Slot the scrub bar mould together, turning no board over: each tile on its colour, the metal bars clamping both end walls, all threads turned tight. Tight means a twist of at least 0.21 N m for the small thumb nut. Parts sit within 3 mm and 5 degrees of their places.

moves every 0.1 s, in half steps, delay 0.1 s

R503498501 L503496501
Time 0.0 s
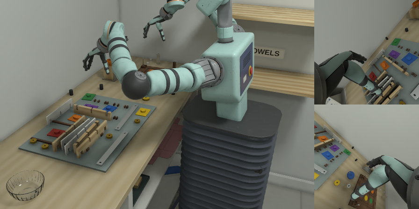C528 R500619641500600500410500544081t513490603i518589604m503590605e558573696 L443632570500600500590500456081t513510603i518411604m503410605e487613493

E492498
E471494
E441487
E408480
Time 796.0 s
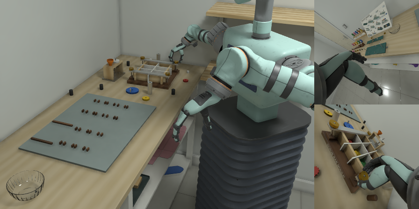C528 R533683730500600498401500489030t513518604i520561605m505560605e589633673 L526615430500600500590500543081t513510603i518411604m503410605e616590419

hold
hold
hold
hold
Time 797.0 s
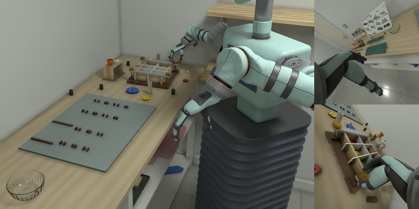C528 R533683730500600498401500489030t512518604i520561605m506560605e589633673 L526615430500600500590500543081t513510603i518411604m503410605e616590419

R500496500500520500500t500505500i500496500m500495500
R500496500500536500500t500501500i500501500m499500500
R500496500501564498500t501510497i499497499m499497498e555508478
R503496500501590498500t503522493i499492498m499492497
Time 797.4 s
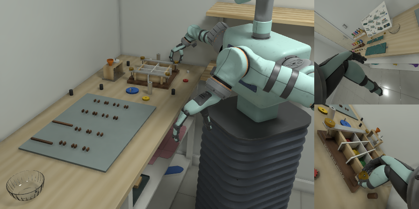C528 R533684731501600498401501511024t512521605i520558605m505557605e597635670 L526615430500600500590500543081t513510603i518411604m503410605e616590419

R501496496501598498500t503529488i498487496m500487495e553502476
R500496497500600500500t504528488i498486496m500487495e527516480
R498496499502602501500t504527489i498485495m500486494
R497496500501602498500t505525490i498485496m500487495
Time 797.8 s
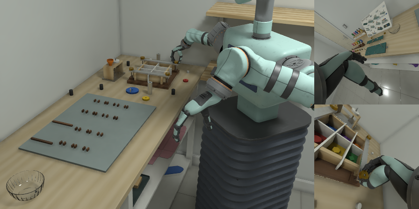C528 R534684731501600498435502576019t511525604i520557605m505556604e604636666 L526615430500600500590500543081t513510603i518411604m503410605e616590419

R497496500501602498500t505523491i498487496m500488495e461528504
R500496500501602498500t505520493i498490497m500491497
R499496502500602497500t505517495i498492498m499493498
R499496502501602496500t504514496i498494498m499494498
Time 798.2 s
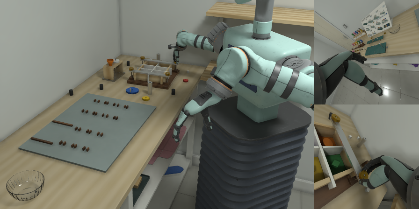C528 R534684730499600498506502600019t511524604i521556605m506556604e593643667 L526615430500600500590500543081t513510603i518411604m503410605e616590419

R499496502501594496500t505512497i498495499m500495499
R500496500500578497500t505511497
R500496500498546496500i499496499
Ri499495499m500495498
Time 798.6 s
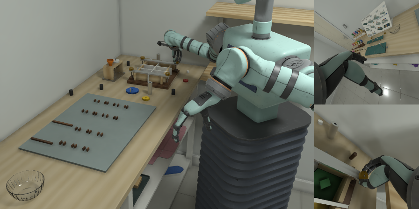C528 R533683731499600499564501577021t511523604i520556605m505556605e576649667 L526615430500600500590500543081t513510603i518411604m503410605e616590419

hold
Rt504513497i499494499m500494498
R502498501500500500500i499494498
hold
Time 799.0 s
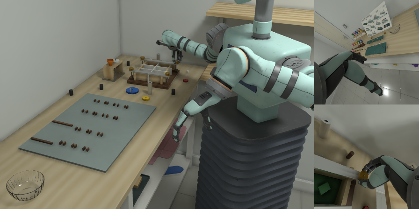C528 R533683731500600499567500575021t512523604i520556605m505556605e576649667 L526615430500600500590500543081t513510603i518411604m503410605e616590419

Rt505513496
hold
R500496500t504511497i499495499m500495498
R500496500498490499500t502505499i500498499m500498499
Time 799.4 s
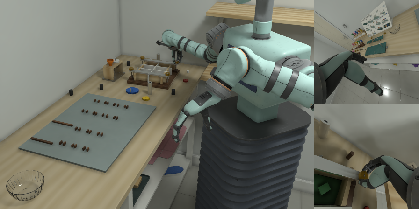C528 R533683731500600500567500575021t512523604i520556605m505556605e576649667 L526615430500600500590500543081t513510603i518411604m503410605e616590419

R499496502497478500500t500499500i500501500m500501500
R499496502497470500500t500499500m500501500
R500496500498464499500t500498500i500502500m500501500
R503498500497442500500t500498500i500503500m500502500
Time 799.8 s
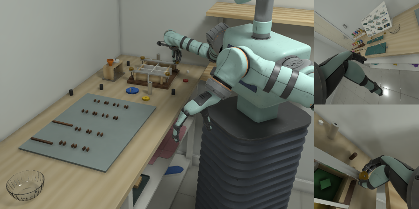C528 R533683731500600499553500585024t511521604i520557605m505558605e580647667 L526615430500600500590500543081t513510603i518411604m503410605e616590419

R503498500497416500500t500497500i500503500m500503500
R504496498499404502500i500501500
R503496500497404503500t500498500
R503496500500436503500
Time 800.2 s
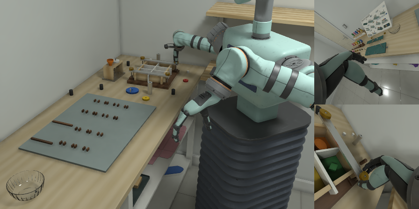C528 R533683731501600498484502599029t511518604i520560605m505560605e598640667 L526615430500600500590500543081t513510603i518411604m503410605e616590419

R503496500500476503500t501500500i500501500
hold
hold
R500498500502500501500t501502500m500498500
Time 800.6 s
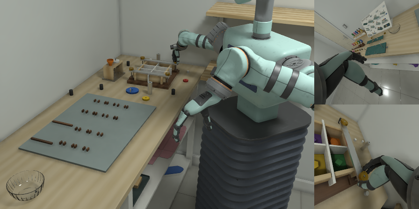C528 R533683731500600499473501596030t512518604i520560605m505561605e601639666 L526615430500600500590500543081t513510603i518411604m503410605e616590419

Rt501505500i500496500m500495500
Rm500495500
Rt500504500m500495500
Rt500499500i500496501m500495500
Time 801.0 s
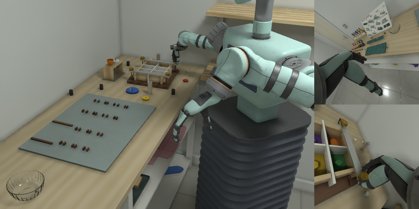C528 R533683731500600499473500596023t513521605i520557605m505556606e601639666 L526615430500600500590500543081t513510603i518411604m503410605e616590419

Rm500500499
Ri500496500m500500499
Rt501511498i499496499m500494498
Rt502521494i498492497m500489496
Rt502521494i498492497m500489496
R501496498503502500500t501520494i499491497m499489496
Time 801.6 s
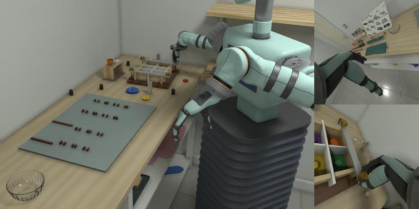C528 R533683731500600499473501596019t513522604i520553605m506555605e601639666 L526615430500600500590500543081t513510603i518411604m503410605e616590419

R501496498503514500500
R503496500500528500500i499492497m499488496
R503496500500534500500
R501496498500536500500
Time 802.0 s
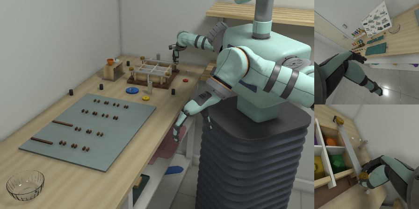C528 R533683731500600500487500599019t513523604i521553605m505555606e598641666 L526615430500600500590500543081t513510603i518411604m503410605e616590419

R501496498500536500500
R501496498500534500500t501521493i498491497m500487494
R501496498500530500500t501519494i498492498m500488495
R501496498500524500500t501521493i498491497m499487494
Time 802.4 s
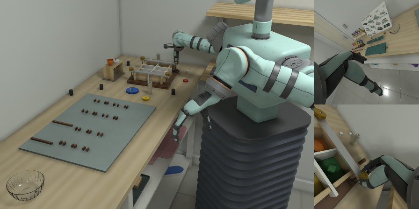C528 R533683731500600500514500599019t513523604i520553605m506555606e592644667 L526615430500600500590500543081t513510603i518411604m503410605e616590419

R501496498500514500500t501523492i498490497m499486494
Rt502526490i498488496m499485493
Rt502524491i498490496
Rt501519494i499492497m500488495
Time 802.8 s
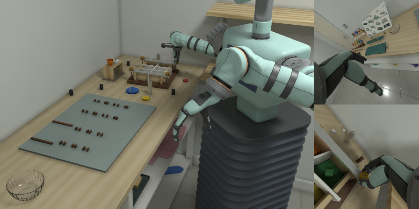C528 R533683731500600500522500598018t513523604i520553605m505555606e591644667 L526615430500600500590500543081t513510603i518411604m503410605e616590419

Rt501522492i499491497m500487494
Rt502526490i499489496m499485493
R504496498500502500500t501520494i499492498m499488495
R504496498500504500500t501519494
R506496499500504500500t501522492i498491497m500486494
R506496499500506500500t501524491i498489496m500485493
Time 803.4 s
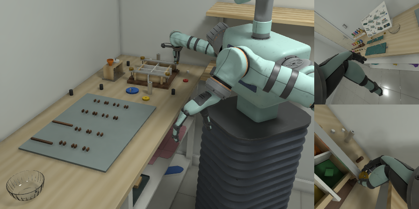C528 R533683731500600500524500597018t513523604i521553605m505555606e590645667 L526615430500600500590500543081t513510603i518411604m503410605e616590419

R504496498500508500500t501527489i498488495m500484492
R504496498500508500500
R504496498500508500500i497489496
R504496498500508500500e497496503
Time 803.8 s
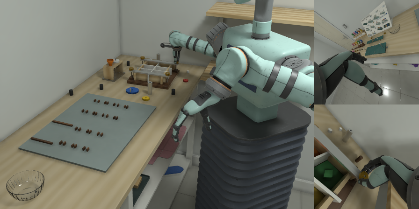C528 R533683731500600500529500596018t513523604i521553605m507555605e589645667 L526615430500600500590500543081t513510603i518411604m503410605e616590419

R504496498500508500500
R504496498500508500500
R504496498500508500500
R506496499500506500500
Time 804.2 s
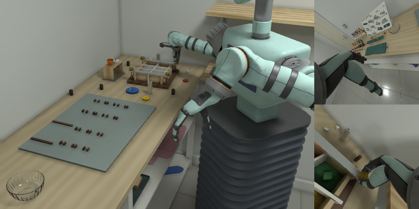C528 R533683731500600500535500594018t513523604i520553605m507555605e587645667 L526615430500600500590500543081t513510603i518411604m503410605e616590419

hold
R504496498
hold
hold
hold
R503496500
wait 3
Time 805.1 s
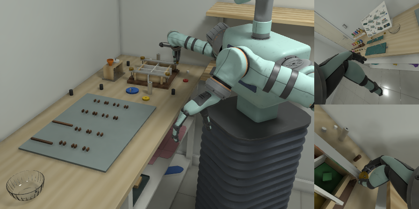C528 R533683731500600500537500593018t513523604i520553605m507555605e587645667 L526615430500600500590500543081t513510603i518411604m503410605e616590419

R504496498500490500500t501518494i499493498m498489495
R504496498500478500500t500504499i500498499m499497499
R504496498500468500500t500499500i500501500m500501500
R501496498500458500500t499499500i500501500m501502500
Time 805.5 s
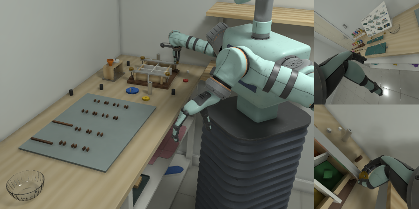C528 R533683731500600500523500597021t514521605i520554605m506555605e591644667 L526615430500600500590500543081t513510603i518411604m503410605e616590419

R501498498500434500500t499499500i500502500m501502500
R501496498500416500500t499498500i500502500m501502500
R503494500500440503500t499496500i500505500m500505500
Rt499497500i500505500
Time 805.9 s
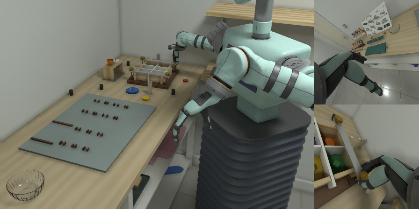C528 R533683731500600500475500597027t513519605i520558605m507559606e601639666 L526615430500600500590500543081t513510603i518411604m503410605e616590419

Rt499499500m499502500
R498498499500500500500i500501500
Rt500504500i500497500m499496500
Rt500506500i500495500m499494500
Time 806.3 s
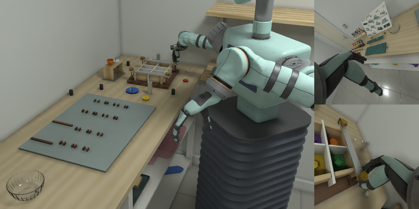C528 R533683731500600500473500596030t513518605i520560605m506560606e601639666 L526615430500600500590500543081t513510603i518411604m503410605e616590419

R502496501i500495500
Rt500503500i500495500m500494500
Rt500500499i500495500m500499499
Rt500507498i499498499m500497498
Rt501519495i499494498m499492497
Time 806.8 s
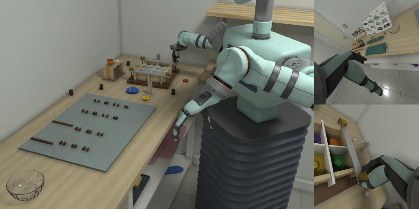C528 R533683731500600500473500596023t513520605i520555606m505556606e601639666 L526615430500600500590500543081t513510603i518411604m503410605e616590419

Rt502527491i498491496m499488495
Rt502521494i499492498m500491497
Rt502523492i499491497m500490496
Rt503524491i498490497m500489495
Rt503525491
Rt503527489i498489496m500488494
Ri498488496
Rm500488495
Rt503527489
hold
R500496500500502500500
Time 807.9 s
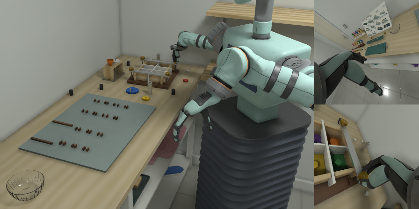C528 R533683731500600500473500596019t513523604i520554605m505555605e601639666 L526615430500600500590500543081t513510603i518411604m503410605e616590419

R502496501500514500500
R500496500500528500500
R500496500500534500500
R499496502500536500500
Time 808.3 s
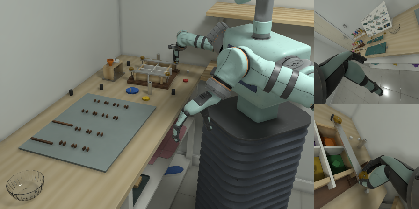C528 R533683731500600500490500600019t512523604i520555605m506555605e598640666 L526615430500600500590500543081t513510603i518411604m503410605e616590419

R500496500501536498500
R500496500500534500500
R500496500500530500500
R500496500500524500500
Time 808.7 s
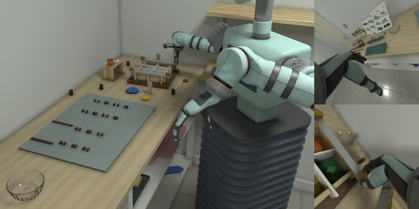C528 R533683731500600500516500599019t511523604i520555605m506555605e593643667 L526615430500600500590500543081t513510603i518411604m503410605e616590419

R500496500500514500500
hold
hold
R500496500500502500500
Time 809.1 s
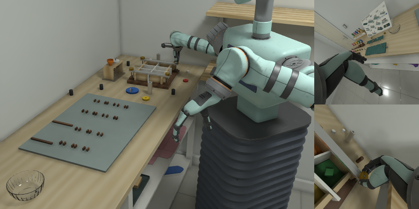C528 R533683731500600500522500598019t511523604i520555605m506555605e591644667 L526615430500600500590500543081t513510603i518411604m503410605e616590419

R500496500500504500500
R502496501500508500500t506527489
R502496501500512500500
R500496500500514500500
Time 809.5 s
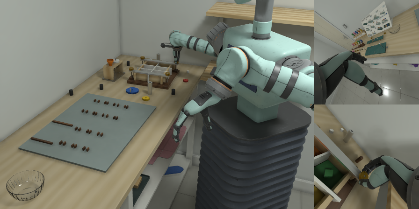C528 R533683731500600500528500596019t512523604i520555605m506555605e589644667 L526615430500600500590500543081t513510603i518411604m503410605e616590419

R500496500500514500500
R500496500500514500500
R500496500500516500500
R500496500500516500500
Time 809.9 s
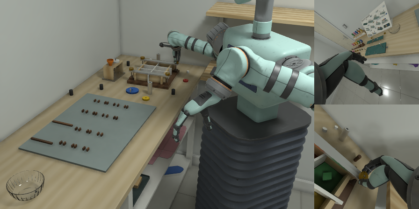C528 R533683731500600500539500592019t512523604i520555605m506555605e586646667 L526615430500600500590500543081t513510603i518411604m503410605e616590419

R500496500500516500500
R500496500500516500500
R500496500500514500500
R500496500500508500500
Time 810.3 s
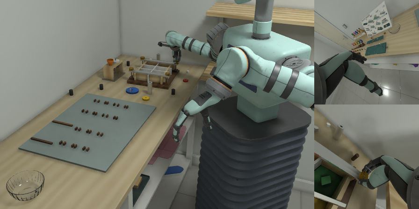C528 R533683731500600500548500588019t512523604i520555605m506555605e583647667 L526615430500600500590500543081t513510603i518411604m503410605e616590419

hold
hold
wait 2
R500496500500490500500t503514496i499494498m499493498e515490504
R500496500500478500500t501500500i500499500m500499500
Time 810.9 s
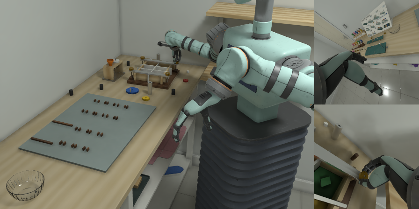C528 R533683731500600500547500588020t512523604i520555605m505555605e583646667 L526615430500600500590500543081t513510603i518411604m503410605e616590419

R500496500500468500500t500499500i500501500m500501500
R501498498500460500500t499499500i500502500m501501500
R501498498500448500500t499499500i500502500m500502500
R501496498499436502500t499498500i500503500m500502500
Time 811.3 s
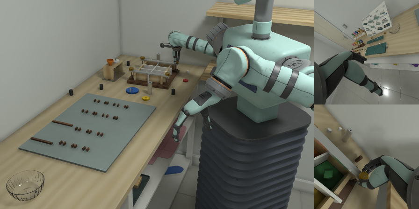C528 R533683731501600500518500598024t512520605i520557605m506558606e592643667 L526615430500600500590500543081t513510603i518411604m503410605e616590419

R503496500499430502500t499496499m500504499
R503496500502432501500m500502499
R503496500502458501500t500498500
R503496500499486502500i500501500
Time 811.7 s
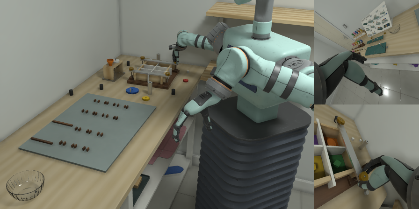C528 R533683731500600501474499597030t511517604i520559605m505560605e601638666 L526615430500600500590500543081t513510603i518411604m503410605e616590419

hold
R500498500t501501500i500501500
hold
Rt501501500i500501500
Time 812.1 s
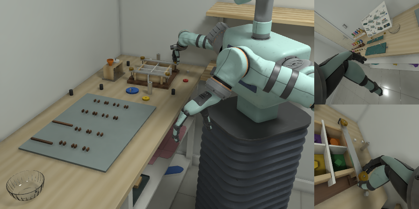C528 R533683731500600500473500596030t512518604i520560605m505560605e601638666 L526615430500600500590500543081t513510603i518411604m503410605e616590419

Rt501505500i500496500m500496500
hold
Rt500504500i500496500m500496500
R498498499t500499500i500496500m500496500
Ri500496500m500501500
Rt501505499i500498499m500498499
Rt502517496i499494498m500494498
